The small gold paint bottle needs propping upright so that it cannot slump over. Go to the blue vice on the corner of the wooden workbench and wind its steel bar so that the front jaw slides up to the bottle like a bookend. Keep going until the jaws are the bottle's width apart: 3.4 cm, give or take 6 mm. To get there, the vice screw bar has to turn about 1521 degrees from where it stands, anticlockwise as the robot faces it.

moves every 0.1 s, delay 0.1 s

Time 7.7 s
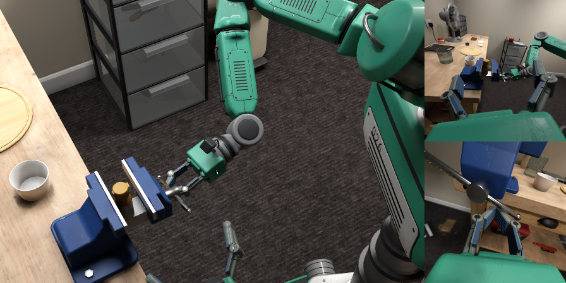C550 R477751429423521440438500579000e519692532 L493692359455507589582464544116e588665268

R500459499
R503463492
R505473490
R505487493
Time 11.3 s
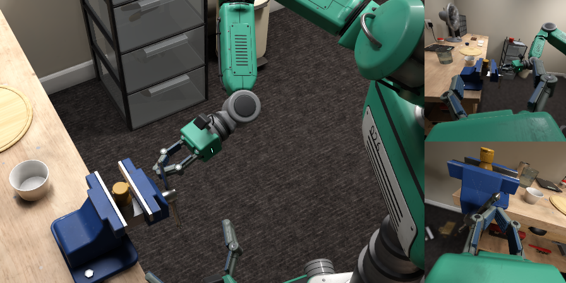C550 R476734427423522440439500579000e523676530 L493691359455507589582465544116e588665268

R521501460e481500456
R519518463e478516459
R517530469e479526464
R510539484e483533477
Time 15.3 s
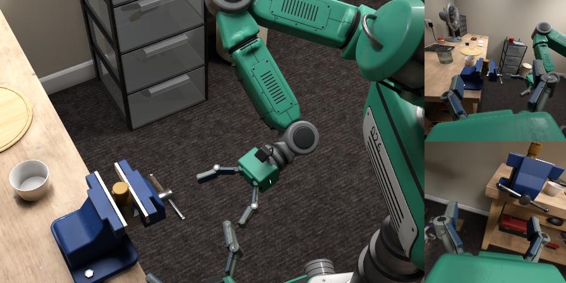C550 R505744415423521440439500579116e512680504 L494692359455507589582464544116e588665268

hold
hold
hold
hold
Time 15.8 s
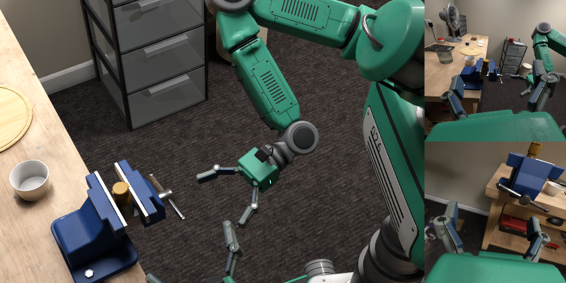C550 R505744415423521440439500579116e512680504 L494692359455507589582464544116e588665268

done
